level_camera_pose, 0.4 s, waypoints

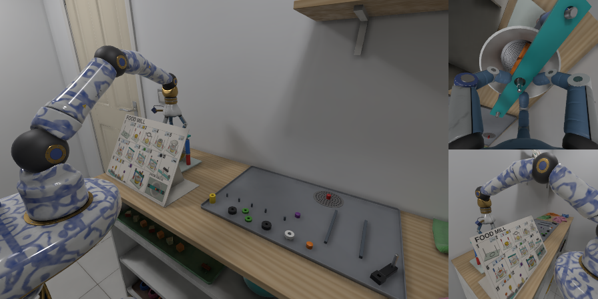R -252 342 1050, 1 100 -1, 57 0 82, 36, tips 0 -29 132, 21 14 132, -21 13 131. Base. Camera 504, 0 38 92, 100 0 0
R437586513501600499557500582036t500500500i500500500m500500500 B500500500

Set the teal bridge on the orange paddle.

R437587513501600499557500582022t500504499i499498499m502498499
